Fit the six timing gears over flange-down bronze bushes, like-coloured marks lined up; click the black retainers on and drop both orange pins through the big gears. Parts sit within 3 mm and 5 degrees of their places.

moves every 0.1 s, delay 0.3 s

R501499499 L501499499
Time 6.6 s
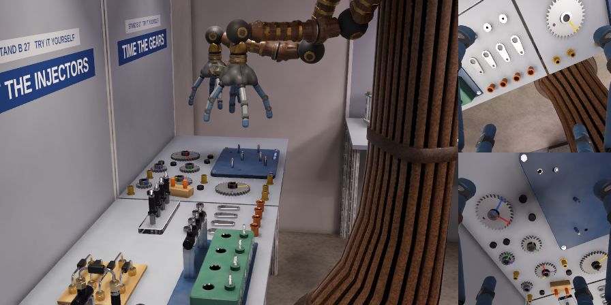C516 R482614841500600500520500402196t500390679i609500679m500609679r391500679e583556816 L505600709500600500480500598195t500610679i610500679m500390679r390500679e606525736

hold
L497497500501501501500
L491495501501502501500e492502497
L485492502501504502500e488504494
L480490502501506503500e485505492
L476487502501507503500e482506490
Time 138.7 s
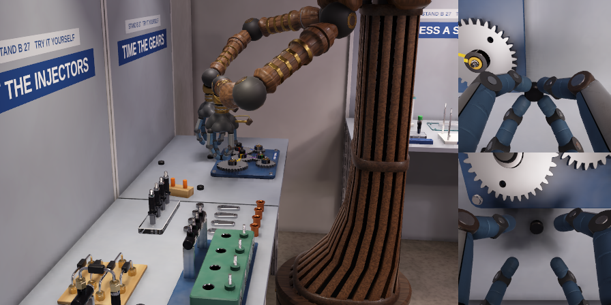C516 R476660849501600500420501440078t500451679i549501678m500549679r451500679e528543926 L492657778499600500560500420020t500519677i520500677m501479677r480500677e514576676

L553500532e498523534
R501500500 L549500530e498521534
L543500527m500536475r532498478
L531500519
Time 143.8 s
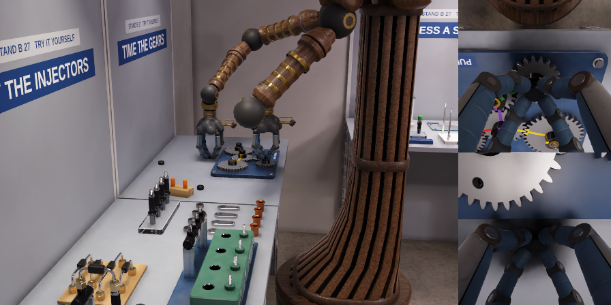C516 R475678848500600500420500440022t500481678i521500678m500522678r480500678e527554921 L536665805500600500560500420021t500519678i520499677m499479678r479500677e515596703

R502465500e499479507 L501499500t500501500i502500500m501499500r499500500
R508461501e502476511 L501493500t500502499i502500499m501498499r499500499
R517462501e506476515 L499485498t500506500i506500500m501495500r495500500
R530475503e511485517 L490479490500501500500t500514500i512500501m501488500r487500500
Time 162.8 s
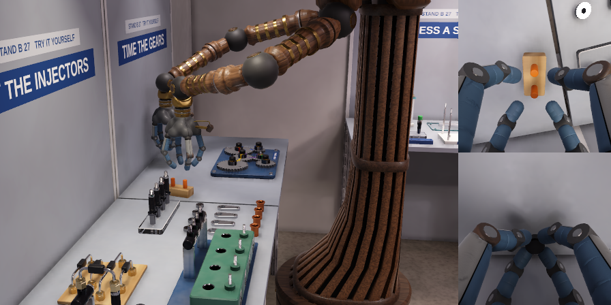C516 R431660826499600500420499440021t500481677i520499678m501521677r480500677e507550884 L455650730500600500537500407056t500538679i538500679m500462679r462500679e522553655

R563501498e512497527
R563501498e512499524
R563501498e512502521
R564501498i466502477m498467477r533498477e511502518
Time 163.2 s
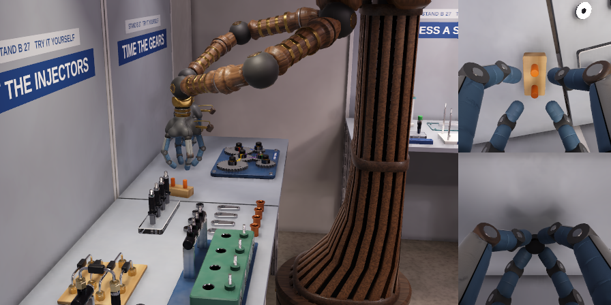C516 R455657825499600500420499440021t500481677i520499678m501521677r480500677e512545901 L455650731500600500537500407056t500538679i538500679m500462679r462500679e522553655

R563501498e510502516
R563501498e509504513
R563501498e509506512
R563501498e509509510
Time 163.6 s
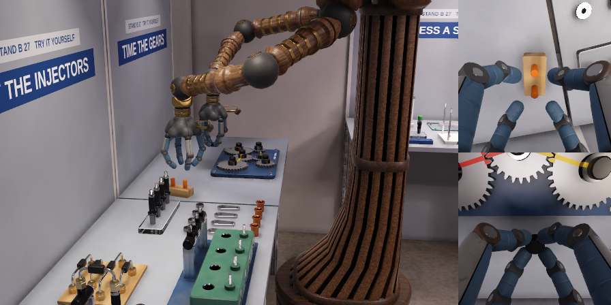C516 R482657824499600500420499440021t500481677i520499677m501521677r480500677e518544912 L455650731500600500537500407056t500538679i538500679m500462679r462500679e522553655

R562501498e508510508
R558500498e507511505
R553500498e506512504
R540501499e503509501
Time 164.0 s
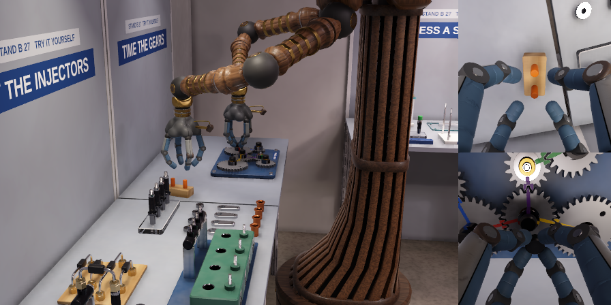C516 R510657823499600500420499440021t500481677i520500677m500521677r480500677e522546918 L455650730500600500537500407056t500538679i538500679m500462679r462500679e522554655

R525500499
R512500500
R505500501
hold
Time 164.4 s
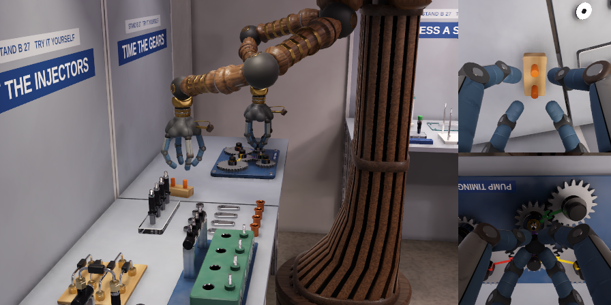C516 R530657822499600500420499440021t500481677i520500677m500521677r480500677e525551920 L455650731500600500537500407056t500538679i538500679m500462679r462500679e522554655

hold
R502505501 L502509501t500499500i498500500m500502500r501500500
R502510501 L502521500t500493500i492500500m500508500r507500500
R502511501 L501531500t500489500i487500500m500512500r511500500
R501509501 L501535500t500489500i487500500m500513500r512500500e498517510
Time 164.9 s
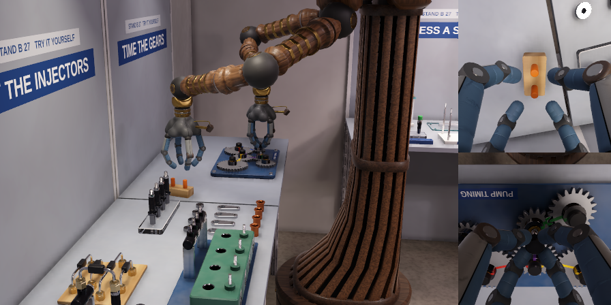C516 R531658822500600500420500440021t500481677i520500677m500521677r480500677e525551920 L455650731500600500537500407056t500538679i538500679m500462679r462500679e522554655

R501508501 L502529501500500500500t500489500i487500499m500513499r512500500
R501506501 L502518501t500489500i488500499m500512499r512500500
R501505500 L501508501t500490500i494500500m500506500r508500500
R502505500 Lt500495500i495500500m500505500r506500500
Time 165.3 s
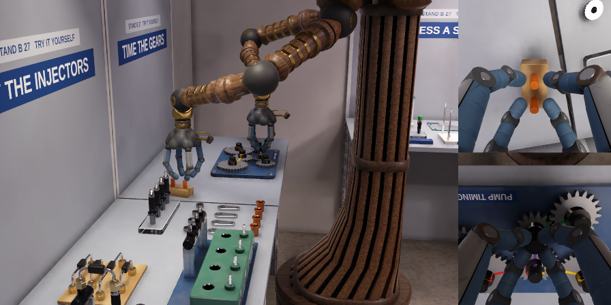C516 R532662822500600500420500440021t500481677i520500677m500521677r480500677e526554919 L455663730500600500537500407037t500528679i528500680m500472679r471500679e522560657

Lt500498499i496500498m500504498r505500498
R502501501 Lt500493496i487500494m500513494r513500494
Lt500490494i484500491m500516491r515500491
Lt500492496i487500494m500512494r511500494
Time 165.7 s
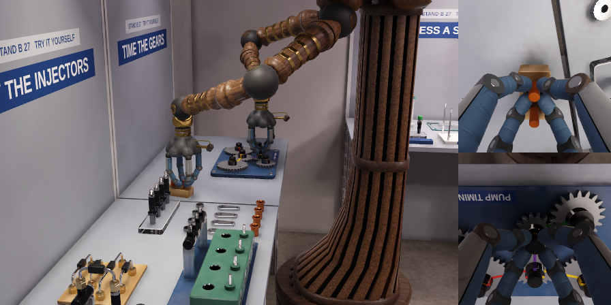C516 R531665822500600500420500440021t500481677i520500677m500521677r480500677e526556919 L455668730500600500537500407015t500517679i518500679m500482679r481500679e523563659

R502500500 Lr511500494
R502504500
R502508501 Li488500493
R502511501
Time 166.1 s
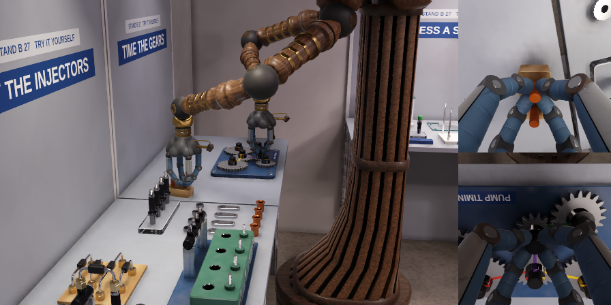C516 R531665822500600500420500440021t500481677i520500677m500521677r480500677e526556919 L455668730500600500537500407010t500516678i515500678m500486678r485500678e523563659

R502514501i467501477m498466477r533497477
R503513501i467500477m501467477r534501477
R503512501
R503507501e498501498
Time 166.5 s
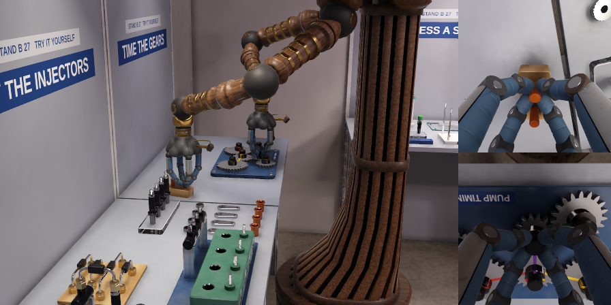C516 R531666822500600500420500440020t500481677i519500677m499520677r480499677e526557919 L455668730500600500537500407011t500516678i515500678m499485678r485500678e523563659

R503502501
R503501501 L501498501
hold
R503501501
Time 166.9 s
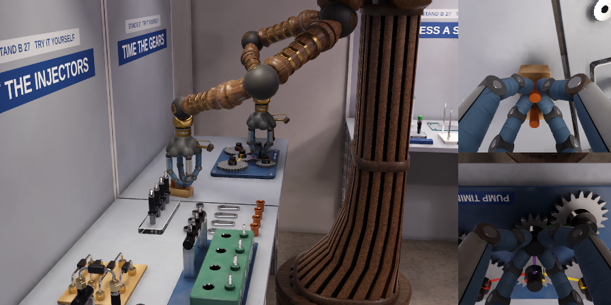C516 R531666822499600500420499440020t500481677i519500676m499520676r480499676e526557918 L455668730500600500537500407011t500516678i515500678m499485678r485500678e523563659

hold
Lt500492496i487500493m501512494
R502499501
R502497501
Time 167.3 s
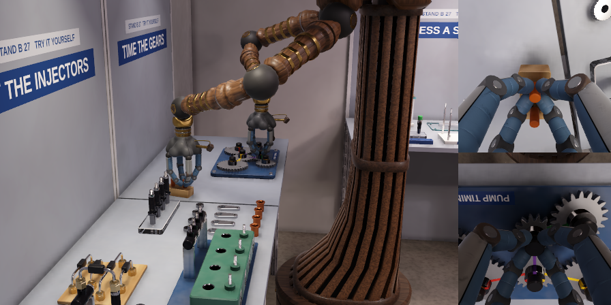C516 R531666822500600500420500440020t500481677i519500676m499520677r480499677e526557918 L455668730500600500537500407011t500516678i515500678m499485678r485500678e523563658

hold
Lt500493496i488500494m501511494r510500495
hold
Li489500494m501510494r509500495
Rt500517490i474500484m500474484r526500484 L501498501t500494497i490500494m501509495
R502498501t500506497i491500495m500491495r510500495 L501492501r508500496
R502499501t500499500i501500500m500501500r499500500 L501484501
Rt500499500i501500500m500501500 L502470501500501500500
R502498501t500498500i501500500m500501500r499500500 L505460505500502500500i491500495e495477494
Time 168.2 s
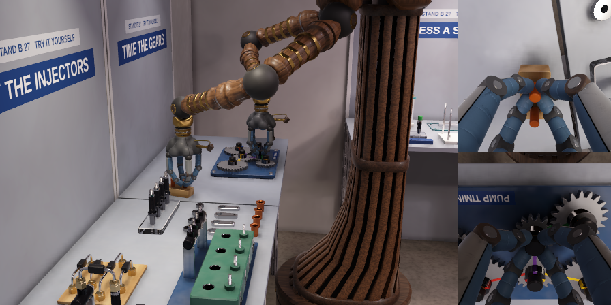C516 R531666822500600500420500440020t500481677i519500677m499520677r480500677e526557918 L455668730500600500537500407011t500516678i515500678m500485678r485500678e523563658

R502492501t500498499i502500499m500501499r499500499 L516464517500504500500m501508496e493481498
R502483501t500494500i506500500m500505500r495500500 L527474532500505500500
R502468505t500487501i514500501m501512500r487500500 L535486540499506500500
R503458513t500482502i518500502m501518501r482500502e502469516 L537495543500506499500
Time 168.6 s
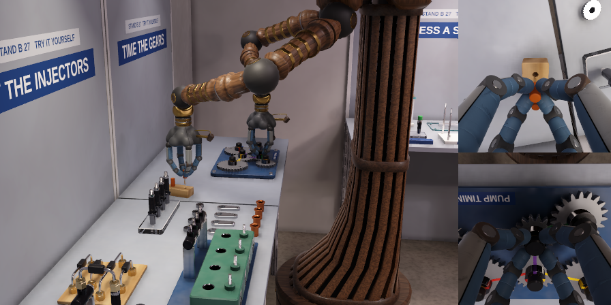C516 R532666822500600500420500440025t500479677i522500678m499524678r477500678e526556919 L456656731500600500536500407011t500516678i515500678m500485678r485500678e522556656

R507467533t500480501i520500501m501520501r480500501e516465532 L538500544500506499500
R510481552t500480501i520500501m500520501r480500501e533465547 L538500544500506500500
R513490562t500481500i520500500m500519500r480500500e545466553 L539499545500506500500
R514495564t500482500i520500500m500519500r480500500e550465550 L539499545500506499500
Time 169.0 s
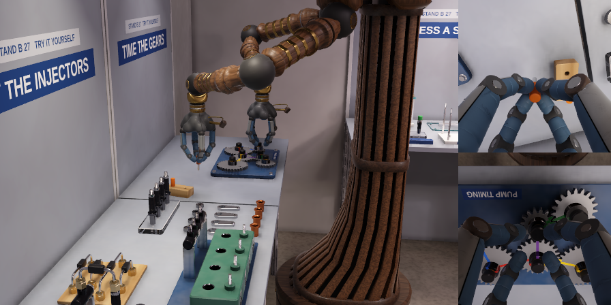C516 R532653825500600500420500440047t500467678i533500678m500534678r467500678e526548923 L469649747500600500527500404011t500516678i515500678m500485678r485500678e519556658

R513497564t500482500i519500500m500519500r481500500e552464543 L538499544500506499500
R513497563e553461537 L538500543500506500500
R513496563e555458532 L538500542500506500500
R513496562e553459524 L537501540501506499500
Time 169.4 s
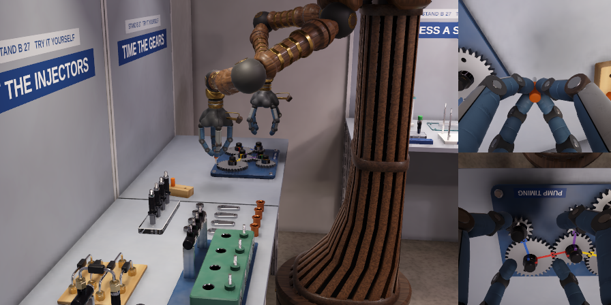C516 R537647850500600499420499440095t500443679i556500679m500557679r444500679e544533944 L486649766500600500519500402011t500516678i515500678m500485678r485500678e512560668

R512497558m500501500e548463517 L532511534501506499500
R511497551e541467511 L523520525500505500500
R507497536e533482508 L512520513501504500500
R505498521e528501507 L504515503501503500500
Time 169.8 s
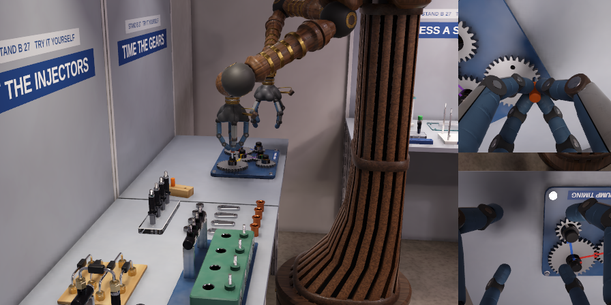C516 R542646878500600499420499440120t500431679i569500679m500569679r431500679e570516959 L502650785500600500510500400011t500516678i515500678m500485678r485500678e505566682

R503499509e516504505 L500508497
Re503503501 L500502498
hold
R500499498
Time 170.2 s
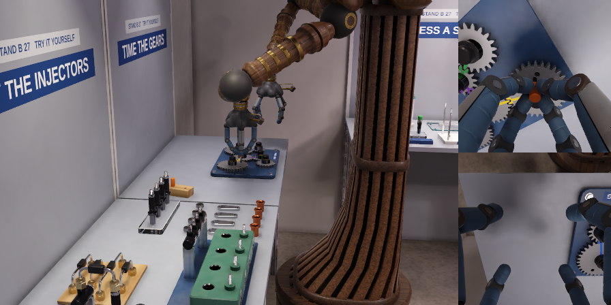C516 R546645895500600499420500440120t500430679i569500679m500570679r431500679e587507963 L508658793500600499503499400011t500516678i515500678m500485678r485500678e503572690

Lr507500496
hold
R501499498 L501499498
R501499497 L501500497
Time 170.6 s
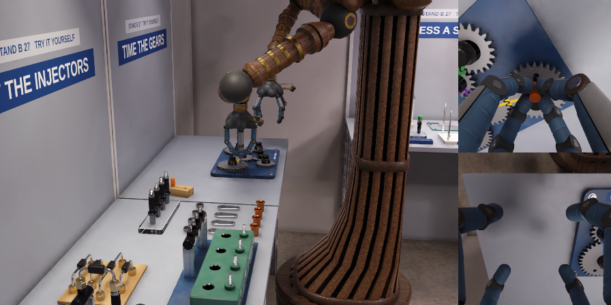C516 R546645896500600500420500440120t500430679i569500679m500570679r431500679e588508964 L508659792500600500503500400011t500516678i515500678m500485678r485500678e504572690

hold
hold
hold
L500502499
L499506498
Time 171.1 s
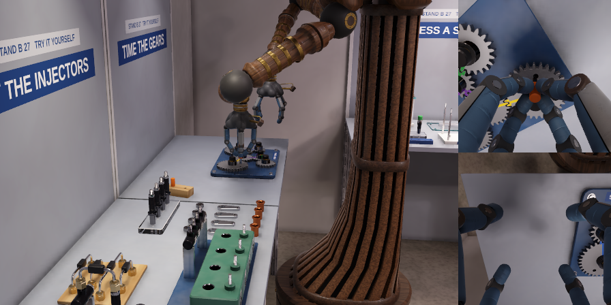C516 R546645895500600500420500440120t500430679i569500679m500570679r431500679e588508964 L508659792500600500503500400011t500516678i515500678m500485678r485500678e504572689

L500509498
L501510499
L501511499
L501511499
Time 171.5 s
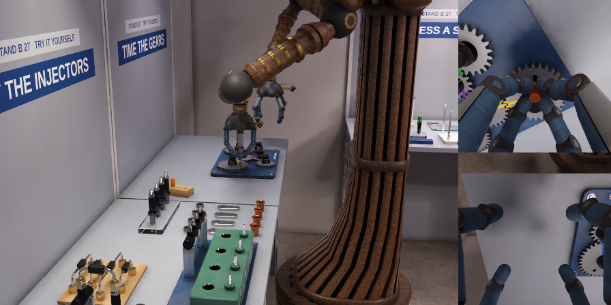C516 R546645895500600500420500440120t500430679i569500679m500570679r431500679e588508964 L508661792500600500503500400011t500516678i515500678m500485678r485500678e504572689

L501510499
L501508499
L501504499
L500501499
